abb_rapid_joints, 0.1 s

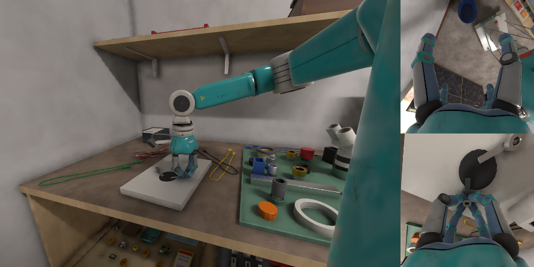R joints 61 70 -71 103 -99 76 -51, 447 -348 37, 1 -2 -100, 15 -99 2, 11, tips 0 -13 123, 12 0 124, 0 12 123, -12 0 123. L joints 100 77 -57 104 -59 115 -15, 373 303 397, -5 0 -100, 28 -96 -2, 126, tips 0 73 123, 73 0 123, 0 -73 123, -73 0 123. Torso joints 446. Base. Head -49 14. Camera 138 -70 269, 64 -73 -25, -75 -66 0
T_ROB_R: MoveAbsJ [61.0,69.6,-71.4,103.4,-98.6,76.0,-51.2], vmax, fine, tool0;
T_ROB_R: g_MoveTo 11.3;
T_ROB_R: Set_thumb [0.0,-13.1,123.2];
T_ROB_R: Set_index [12.3,0.0,123.6];
T_ROB_R: Set_middle [0.0,11.5,122.8];
T_ROB_R: Set_ring [-12.2,0.0,123.1];
T_ROB_L: MoveAbsJ [100.3,76.6,-57.3,103.6,-59.3,115.2,-15.4], vmax, fine, tool0;
T_ROB_L: g_MoveTo 126.1;
T_ROB_L: Set_thumb [0.0,72.7,123.1];
T_ROB_L: Set_index [72.8,0.0,123.1];
T_ROB_L: Set_middle [0.0,-72.8,123.1];
T_ROB_L: Set_ring [-72.8,0.0,123.1];
Set_torso [446.2];
Set_base [0.0,0.0,0.0];
Set_head [-48.8,14.3];

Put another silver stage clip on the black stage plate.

T_ROB_R: MoveAbsJ [60.8,69.5,-71.4,103.2,-98.8,75.7,-51.3], vmax, fine, tool0;
T_ROB_R: g_MoveTo 0.0;
T_ROB_R: Set_thumb [0.0,-7.3,120.0];
T_ROB_R: Set_index [2.3,-1.0,118.6];
T_ROB_R: Set_middle [0.0,2.9,118.3];
T_ROB_R: Set_ring [-3.2,-1.0,119.1];
T_ROB_L: MoveAbsJ [100.3,76.6,-57.3,103.5,-59.3,115.2,-15.5], vmax, fine, tool0;
Set_base [0.1,-0.1,0.0];
Set_head [-48.6,14.4];
